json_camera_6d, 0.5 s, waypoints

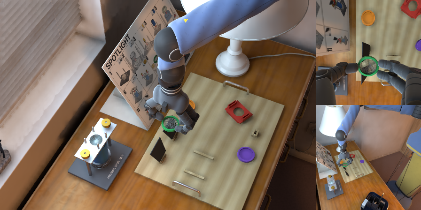R 40 57 1601, 1 59 81, 90 35 -27, 46, tips 0 -36 160, 15 32 160, -15 32 161. Base. Camera 2222, -1 -58 -81
{"arm": {"position": [0.040, 0.057, 1.601], "rotation": [0.442, -0.729, 0.522, 0.897, 0.351, -0.270], "gripper": 0.046, "thumb": [0.000, -0.036, 0.160], "index": [0.015, 0.032, 0.160], "middle": [-0.015, 0.032, 0.161]}, "base": [0.000, 0.000, 0.000]}

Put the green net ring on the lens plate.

{"arm": {"position": [-0.146, 0.059, 1.513], "rotation": [0.442, -0.726, 0.527, 0.897, 0.351, -0.269], "gripper": 0.031, "thumb": [0.000, -0.030, 0.157], "index": [0.015, 0.028, 0.158], "middle": [-0.015, 0.027, 0.159]}, "base": [0.000, 0.000, 0.000]}
